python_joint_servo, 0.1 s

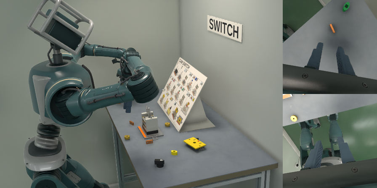R joints 111 41 -89 128 -58 93 -92, 276 -120 1023, -17 0 -99, 0 -100 0, 33. L joints 114 74 -118 107 87 -102 -22, 370 445 924, -21 26 -94, 79 61 0, 30. Torso joints 345. Base. Camera 29 -1456 1586, 21 91 -35, 97 -25 -7
right.servo_j([1.946, 0.716, -1.554, 2.233, -1.015, 1.615, -1.610])
right.gripper.move(0.033)
left.servo_j([1.990, 1.298, -2.062, 1.859, 1.526, -1.778, -0.392])
left.gripper.move(0.030)
torso.move(0.345)
base.move(0.000, 0.000, 0.000)

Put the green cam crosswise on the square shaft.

left.servo_j([1.975, 1.477, -2.071, 1.885, 1.359, -1.739, -0.670])
